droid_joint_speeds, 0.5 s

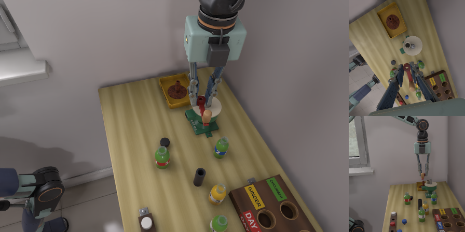R joints 6 47 -1 71 0 62 105, 635 -70 179, -1 -1 -100, 93 -37 -1, 22. Torso joints 302. Camera 393 -346 571, 32 52 -79, 88 -48 4

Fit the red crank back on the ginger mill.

[-0.07, 0.33, 0.05, -0.53, -0.04, 0.19, -0.18, 0.99, 0.000]
